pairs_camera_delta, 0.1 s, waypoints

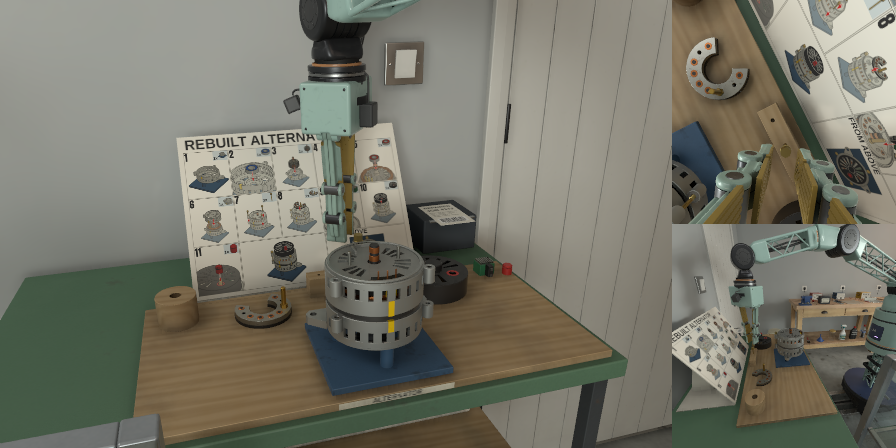R 8 0 923, 2 93 35, 33 -34 88, 26. Camera 470, -2 -93 -36

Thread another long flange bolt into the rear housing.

position x=+0 y=+4 z=+2 rotation rx=-0.1 ry=-4.2 rz=-1.6
